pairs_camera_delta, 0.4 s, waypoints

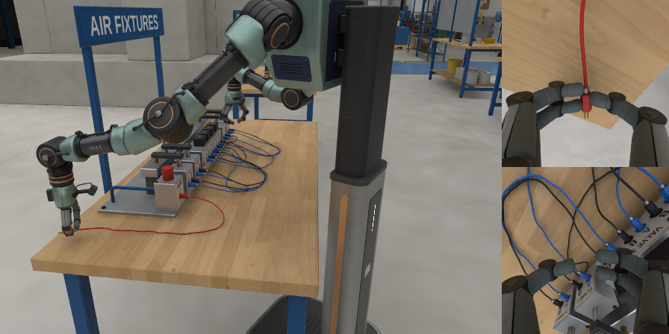R -69 -192 1729, 1 93 37, -84 21 -50, 23, tips 0 -21 129, 12 19 131, -12 19 131. L -497 180 1093, 1 93 37, 27 35 -90, 7, tips 0 14 129, 12 -9 130, -12 -11 131. Base. Camera 584, -1 -93 -37

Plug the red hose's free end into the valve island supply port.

R: position x=+0 y=+0 z=+0 grip=+1 thumb thumb_x=+0 thumb_y=+0 thumb_z=+0 index index_x=+0 index_y=+0 index_z=+0 middle middle_x=+0 middle_y=+1 middle_z=+0 | L: position x=+47 y=-43 z=-4 rotation rx=-0.1 ry=+1.6 rz=+0.7 grip=-7 thumb thumb_x=+0 thumb_y=-7 thumb_z=-3 index index_x=+0 index_y=+5 index_z=-2 middle middle_x=+0 middle_y=+7 middle_z=-3 | base forward=+0 left=+0 turn_left=+0.0
